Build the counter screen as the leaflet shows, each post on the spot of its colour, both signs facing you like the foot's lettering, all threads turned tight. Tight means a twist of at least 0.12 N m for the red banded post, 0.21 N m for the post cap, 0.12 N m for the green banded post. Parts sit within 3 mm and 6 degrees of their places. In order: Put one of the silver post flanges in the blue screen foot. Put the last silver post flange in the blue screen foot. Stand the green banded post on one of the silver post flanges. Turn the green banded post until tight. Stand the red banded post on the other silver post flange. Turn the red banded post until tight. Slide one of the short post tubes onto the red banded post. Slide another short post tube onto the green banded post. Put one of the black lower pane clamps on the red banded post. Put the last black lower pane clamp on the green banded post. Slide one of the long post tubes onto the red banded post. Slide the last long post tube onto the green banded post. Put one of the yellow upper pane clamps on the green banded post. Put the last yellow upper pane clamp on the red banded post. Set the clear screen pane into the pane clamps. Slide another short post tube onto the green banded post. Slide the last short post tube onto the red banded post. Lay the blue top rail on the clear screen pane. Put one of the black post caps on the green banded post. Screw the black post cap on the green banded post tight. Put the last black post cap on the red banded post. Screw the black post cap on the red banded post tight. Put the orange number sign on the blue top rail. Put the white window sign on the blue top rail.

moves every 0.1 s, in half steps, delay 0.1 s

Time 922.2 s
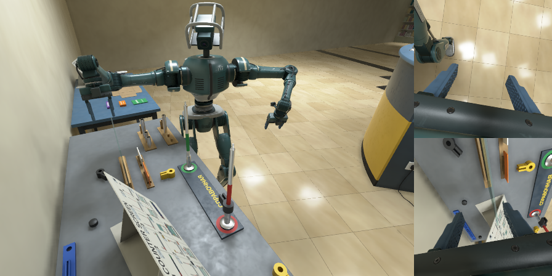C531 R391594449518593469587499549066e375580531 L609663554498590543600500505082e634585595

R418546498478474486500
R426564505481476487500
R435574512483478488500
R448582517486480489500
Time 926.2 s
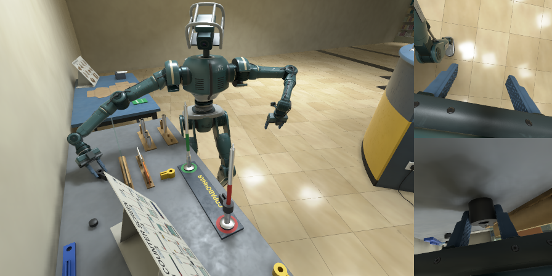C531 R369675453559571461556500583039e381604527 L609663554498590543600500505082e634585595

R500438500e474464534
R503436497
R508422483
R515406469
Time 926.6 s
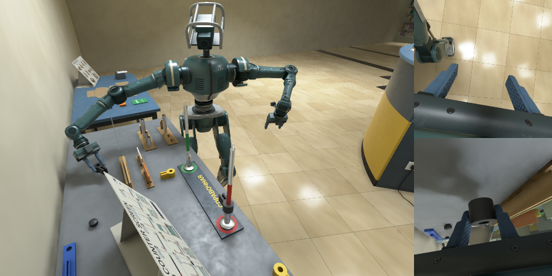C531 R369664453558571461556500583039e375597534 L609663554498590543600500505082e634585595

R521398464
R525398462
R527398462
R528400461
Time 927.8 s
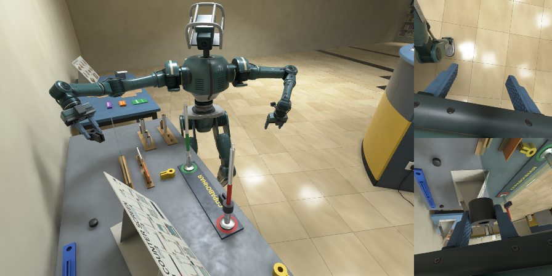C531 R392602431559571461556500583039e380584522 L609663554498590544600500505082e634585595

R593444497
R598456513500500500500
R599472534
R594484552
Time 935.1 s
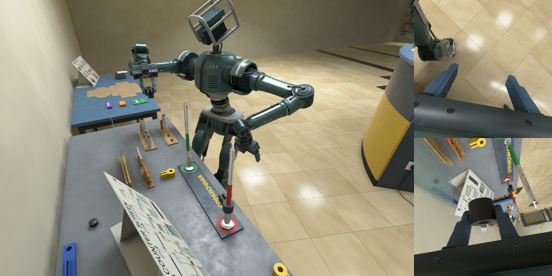C531 R438577483525571435594499535039e394574578 L556656465534590527562500422082e604578469

R581498428498490501500
R581496428499490498500
R582498430499490498500
R582496430498490501500
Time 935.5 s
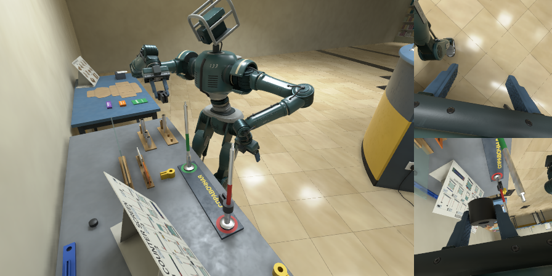C531 R456576468531571437590499543039e403571560 L556656465534590527562500422082e604577469

R576496435498490501500
R547496459
R515498484
hold
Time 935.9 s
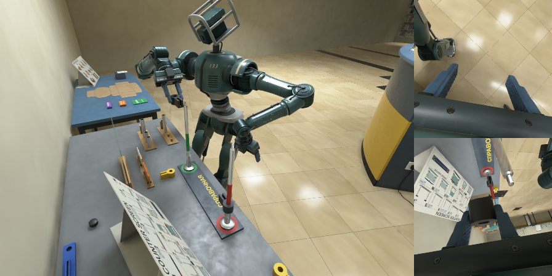C531 R472576455534572439587499549039e415568547 L556656465534590527562500422082e604577469

hold
hold
hold
R519500522
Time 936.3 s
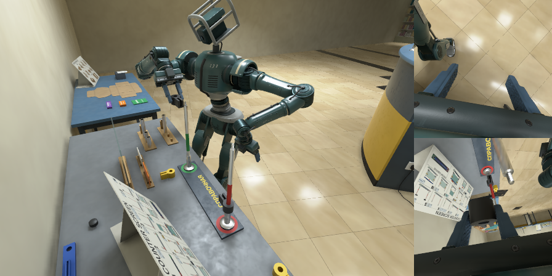C531 R471576455534571439587499548039e415568547 L556656465534590527562500422082e604577469

R538500544e488494512
R542502549498502501500e485494516
R536504541e493496508
R522512523e495502504
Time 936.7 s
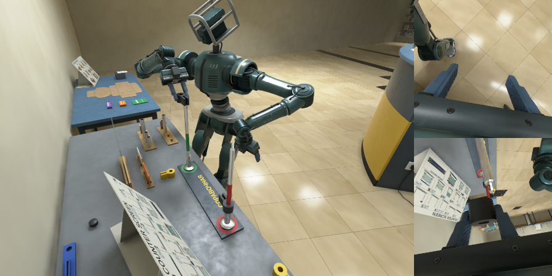C531 R478576462534571438588500548039e413568549 L556656465534590527563500422082e604577469

R509518509
R501522502
R498526501
R500528500
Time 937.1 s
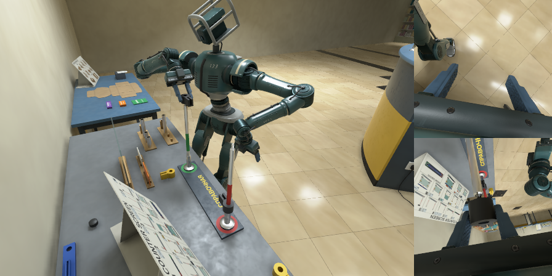C531 R480579465534571438588500548039e412569550 L556656465534590527562500422082e604577469

R500526500
R500516500
hold
hold
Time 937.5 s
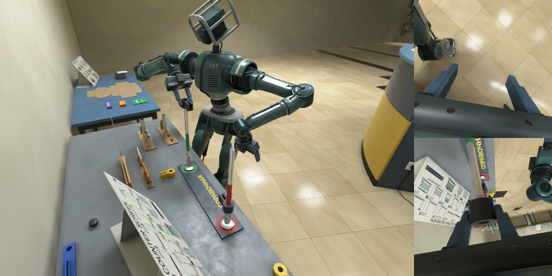C531 R480584465534571438588500548039e411572550 L556656466534590527562500422082e604577469

R501536497
R501574497
R501594497
R502592499
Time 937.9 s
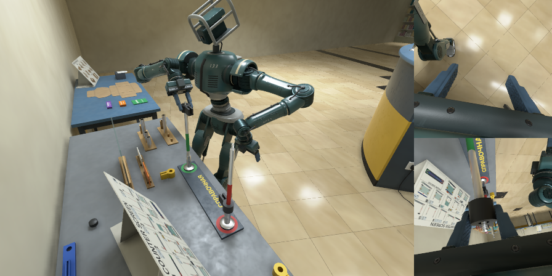C531 R480592465534571438588500548039e410577551 L556656466534590527562500422082e604577469

R502592499
R502592499e501544508
R502592499e503540507
R502590499501500502500
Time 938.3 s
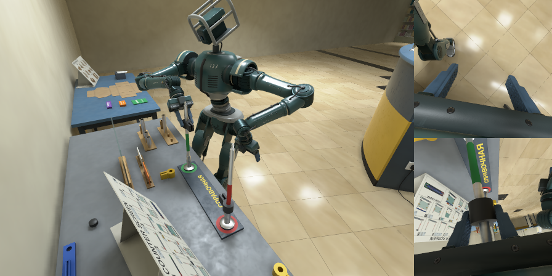C531 R480611465534570438588500548039e410587553 L556656465534590527562500422082e604577469

R502590499
R503590501
R503592501
R503590501
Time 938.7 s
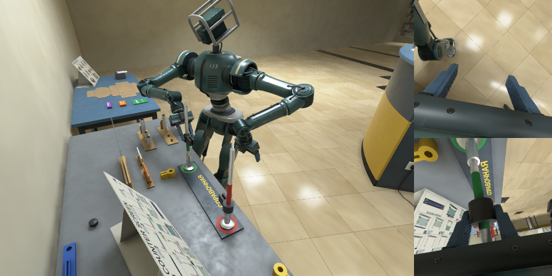C531 R480630465534571438588500548039e411597556 L556656465534590527562500422082e604577469

R503582501
R503572501
R503550501
R503530501
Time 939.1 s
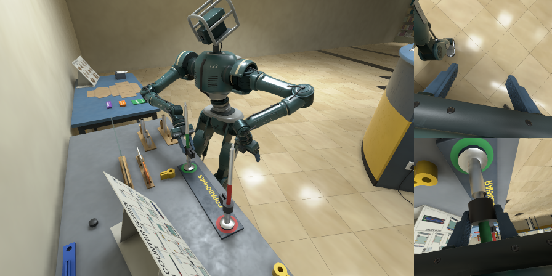C531 R480648465534571438588500548039e413607558 L556656465534590527562500422082e604577469

R502516504
hold
hold
hold
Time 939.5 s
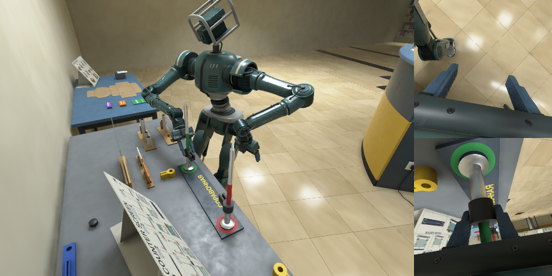C531 R480649465534570437588500548039e414608559 L556656466534590527562500422082e604577469

R501516502503504501500 L481498540503488497500
R501516502503508501500 L459496580506476493500
L448494598507472492500
R501516502504502500527 L444494595508472494466
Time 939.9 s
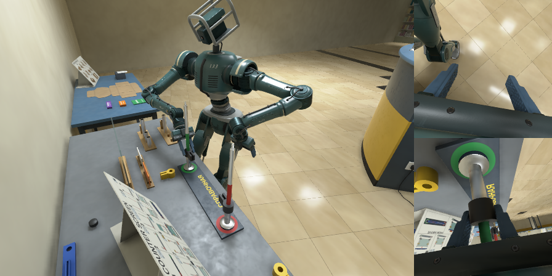C531 R480649465532570436589500545039e414609559 L550655476534588533571499429082e602578467

L441494593510472493500
R502510504 L438494590510470493500
R491480515e484486509 L433494590510470493500
R484460532e470478520 L430494587509470496500
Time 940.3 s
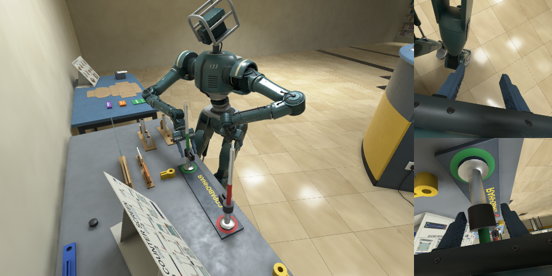C531 R480651466532571437589499545063e415609559 L538654496530584545584500446055e593583461

R478454539e465476529 L423494583509468496500e435524472
R476452539e466474531 L422494579511468495500e430524472
R463442534500496500500e458462534 L418494575512470497500
R447432528500494500500e455452540 L414496572510470498500
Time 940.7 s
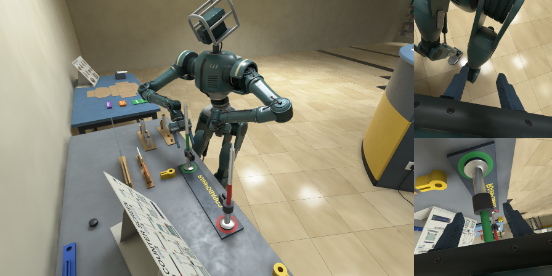C531 R475641474532571437589500545066e408604564 L522653514521580557594499466048e579588456

R437426526e456448544 L411494569510468498500
R438426528499498498500e460448547 L407494566511468500500
R438426528e465452549 L405496561512470501500
R437426526 L402496555512470501500
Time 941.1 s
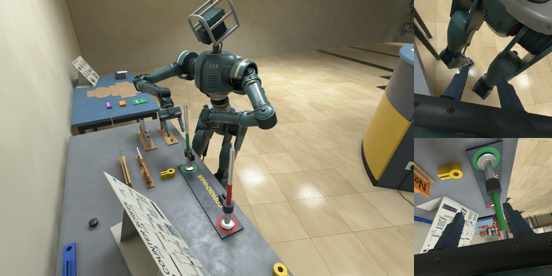C531 R462626480534570438588500547066e399594574 L503652529509575566599499487048e562595453

R438428528 L398496551512470501500
R438428528 L396496547510470502500
R438426528 L395496543510470502500
R438426528 L393496540510470502500
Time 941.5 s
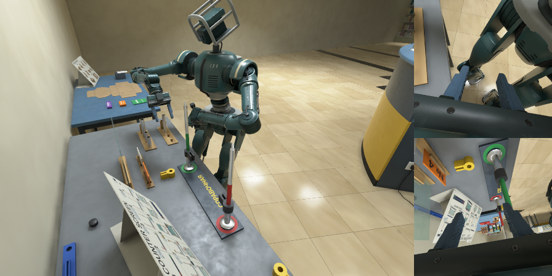C531 R449610486534571438588500547066e393585584 L482651540494569572600499508048e546602455

R440428527 L391496536510470502500
R437428526500498500500 L390496533509470505500e434516523
R437428526 L390496528509470505500
R438426528 L387496523509472505500
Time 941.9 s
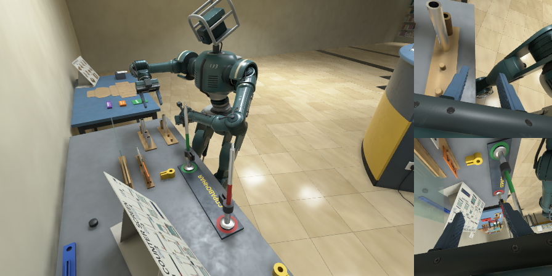C531 R435594492534571438588500548066e391579593 L459650548478563574596499529048e532607460

R438426528e495470528 L386494521509472505500
R442432526e498472525 L393496516507474506500
R464458517e499480513 L432498509504484505500
L474500501
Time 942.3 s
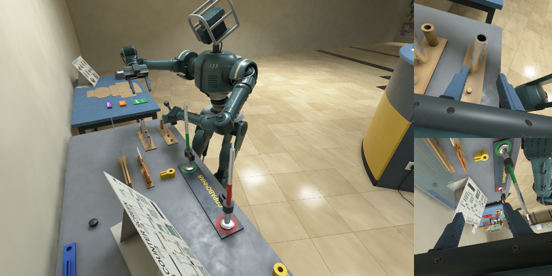C531 R423580498533571438588500548066e390573599 L437648552463558573589499546048e519610468

L496500495
L498500496498498501500
R500500500499500498500
hold
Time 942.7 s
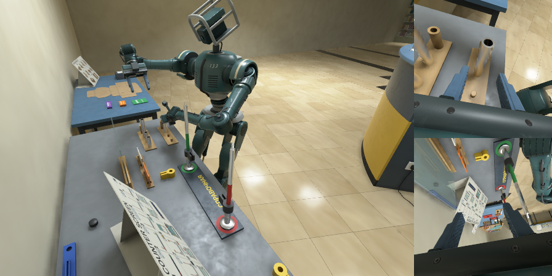C531 R422579498533571438588500548066e390572600 L436648552462558572588499547048e518610469

hold
L487520524501502502500
L471538548
L467546559
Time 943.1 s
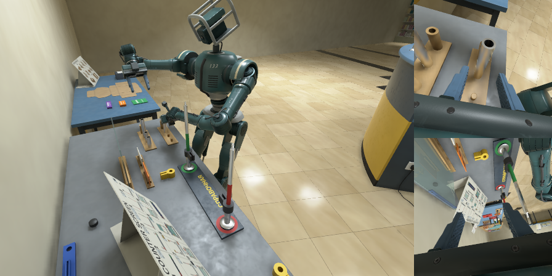C531 R422579498534571438588500548066e390572600 L434651556462557573589500546048e516611470

L471542553
L480534542
L485524531
L491512515
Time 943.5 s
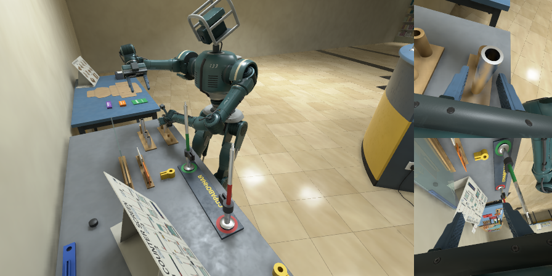C531 R422579498534571438588500548066e390572600 L428659566462557573589500546048e509617480

hold
hold
L500500500498500501460
L500500500498500501460
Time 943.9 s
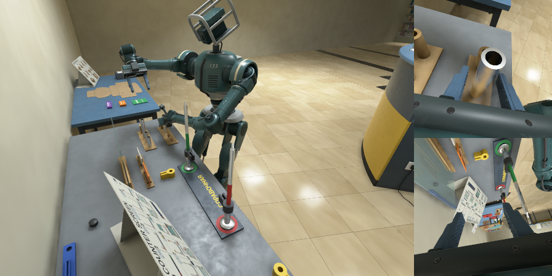C531 R422579498534571438588500548066e390572600 L428660567462557573589500546048e508618482

L500500500500500500460
L500500500502500499464
hold
hold
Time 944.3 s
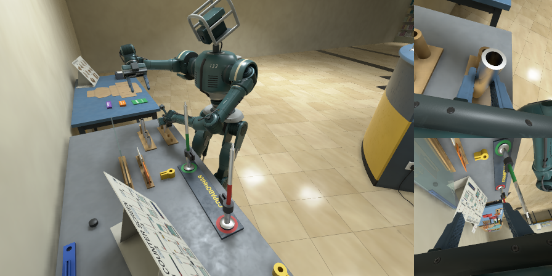C531 R422579498534571438588500548066e390572600 L428660567462557573589500546025e508617482

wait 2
L500480500e493484490
L500458500
L500446500
L502442495
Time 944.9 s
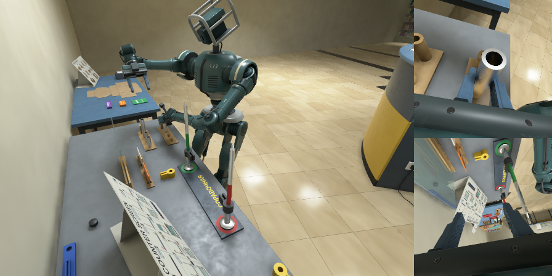C531 R422579498534571438588500548066e390572600 L428656567462557573589500546024e506615480

L512428477500496500500
L520414458500492500500
L527408448500492500500e529444443
L529406447500492500500
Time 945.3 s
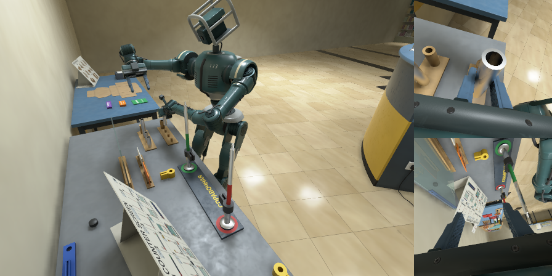C531 R422579498534570438588500548066e390572600 L430641563460557571587500549024e508607473

L529406447500492500500
L530408445500490500500
L531408442500490500500
L531410442500490500500e552446459
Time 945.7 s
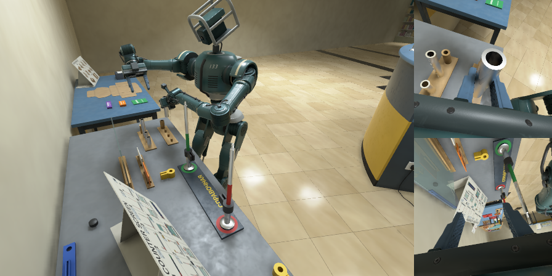C531 R422579498534570438588500548066e390572600 L436621551455557568584500555024e516595462

L532412439502490499500e554446464
L532412439502490499500
L533412437500490500500
L533414437500488500500
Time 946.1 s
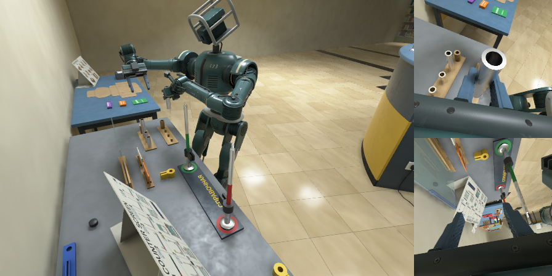C531 R422579498534570438588500548066e390572600 L443602538449557565579500561024e528584455

L534416434500488500500
L535418431500488500500
L534420430500488500500
L536422429500488500500
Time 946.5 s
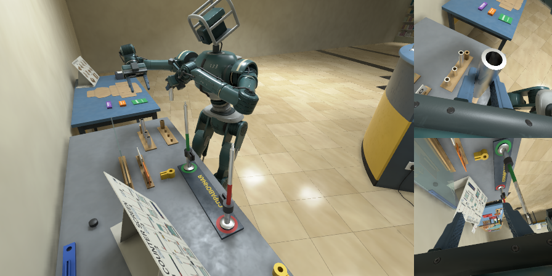C531 R422579498534570438588500548066e390572600 L451584524444557560573501568024e541576451

L539424425500488500500
L540426423502488499500
L539428421502486499500
L540432418500486500500
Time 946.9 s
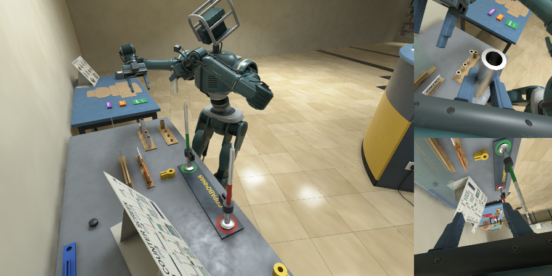C531 R422579498534570438588500548066e390572600 L459568508439557554566500575024e553571450

L543436415500486500500
L544442414500484500500
L545446411500484500500e552486509
L546450409500484500500e544482511
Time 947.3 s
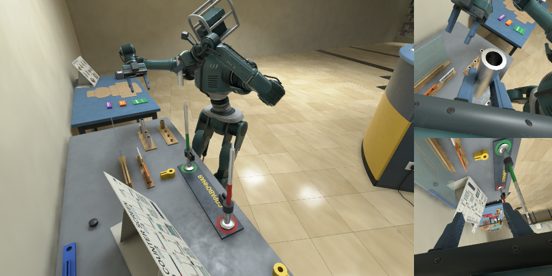C531 R422579498534570438588500548066e390572600 L469554491433557547558500582024e564567451

L548456408500484500500
L549464405500484500500
L552472402500482500500
L552478402500482500500
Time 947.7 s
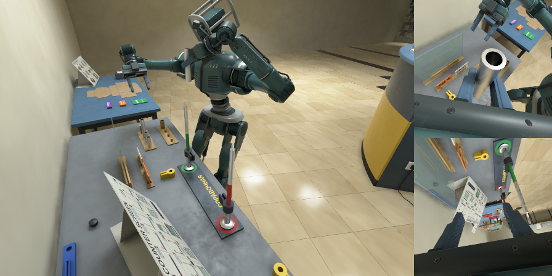C531 R422579498534570438588500548066e390572600 L479545471428557539548500588024e573565453

L552486402498482501500
L554494401498482501500
L553502399500482500500
L553510399500482500500
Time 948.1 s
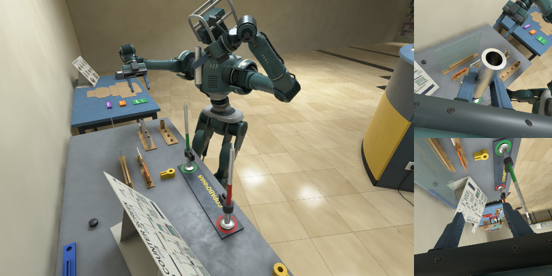C531 R422579498534570438588500548066e390572600 L491541450423557529536501593024e580565455

L552520402499482498500
L553528404499482498500
L553534404500482500500e519502507
L551540404500482500500
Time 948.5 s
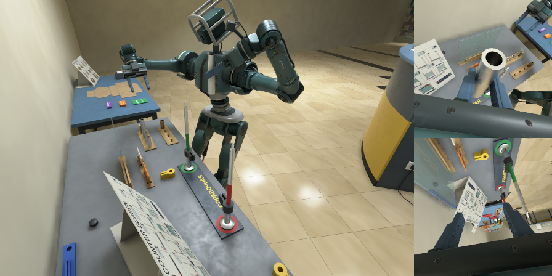C531 R422579498534570438588500548066e390572600 L502545429420557519524500597024e583567456

L551546409500482500500
L548552412500484500500
L546556413498484501500
L543556421497486499500
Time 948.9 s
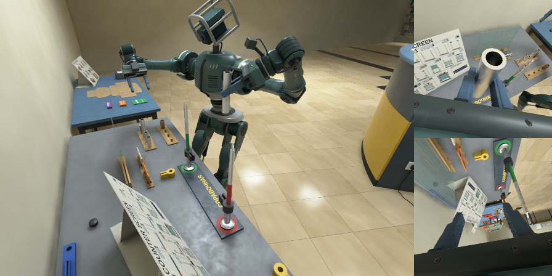C531 R422579498534571438588500548066e390572600 L513555409418557510511500599024e586568457

L529536452499490498500
L509512485
hold
hold
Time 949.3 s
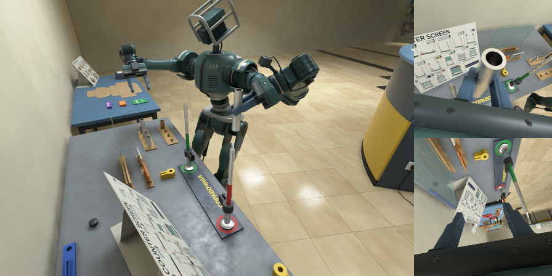C531 R422579498534571438588500548066e390572600 L519563398418557504504500600024e586570457

L495502474
L489504448
L483504439
L485504443
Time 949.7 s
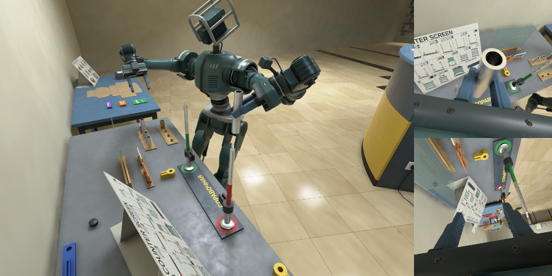C531 R422579498534571438588500548066e390572600 L518563393418557504505500600024e579568455

L488506455
L491508471
L495514485
L499518494
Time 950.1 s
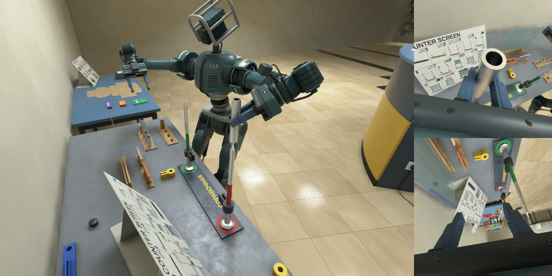C531 R422579498534571438588500548066e390572600 L516565383418557504505500600024e563559452

L500520500
L501520502
L500522500
L500522500
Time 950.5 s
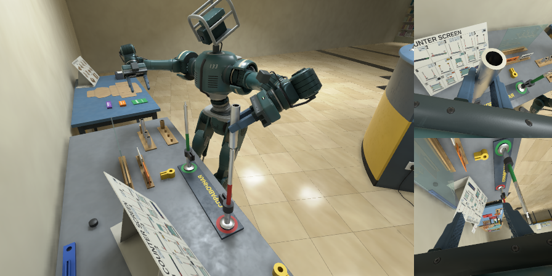C531 R422579498534571438588500548066e390572600 L516569383418557504504500600024e565563452

L501516502
hold
hold
hold
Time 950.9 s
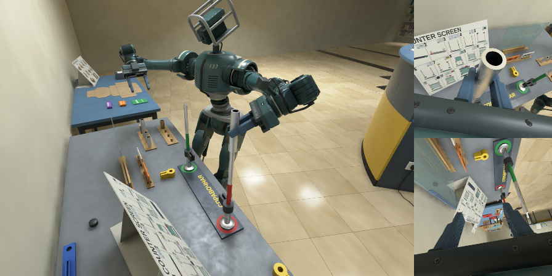C531 R422579498534571438588500548066e390572600 L516572383418557504505500600024e567566452

L500538500
L499576498e533546505
L499594498e537550505
L500590500
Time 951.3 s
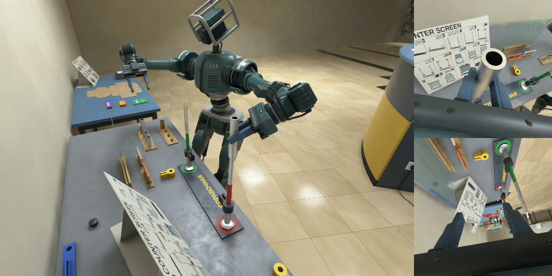C531 R422579498534571438588500548066e390572600 L515580383418557504504500600024e571571452

L500592500
L500592500
L501592502
L500590500
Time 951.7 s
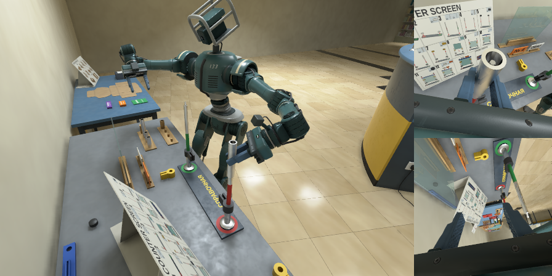C531 R422579498534571438588500548066e390572600 L515600383418557504504500600024e576580453

L500590500
L500590500502500499500
L500584500
L500572500
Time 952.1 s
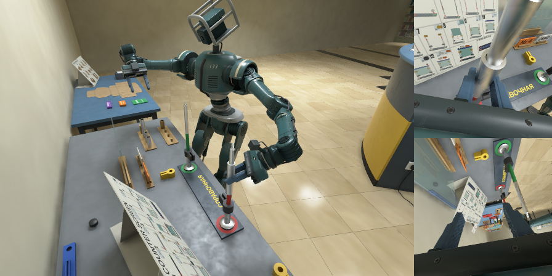C531 R422579498534571438588500548066e390572600 L515619383418557504505500600024e575588454

L500552500
L500530500
L500512500
hold
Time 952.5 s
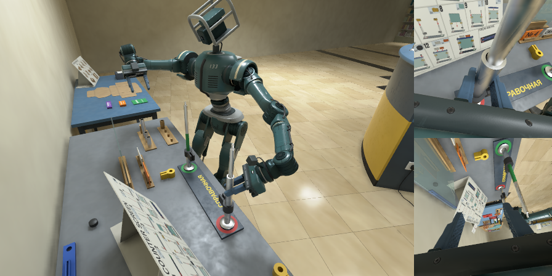C531 R422579498534571438588500548066e390572600 L515631383418557504505500600024e572592454

hold
R489514509511512504500 L500504500500500500524
R477526522519526509500 L504502500
R473530528523530512500 L522490499
